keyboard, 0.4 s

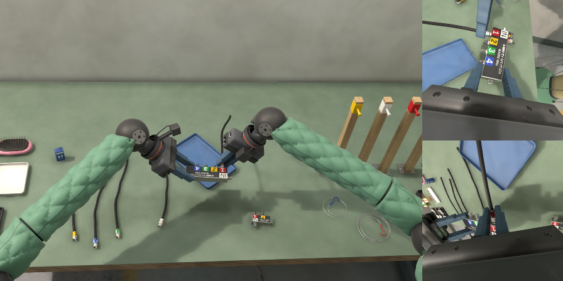R 110 1142 956, -54 84 1, 84 54 -3, 11. L 14 1135 916, 74 67 0, 1 -1 -100, 40. Camera 2099, 5 74 67, 100 -7 0

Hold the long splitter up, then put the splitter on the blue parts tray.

R> d1 f2 s1 i1 j22 x11 L> x40
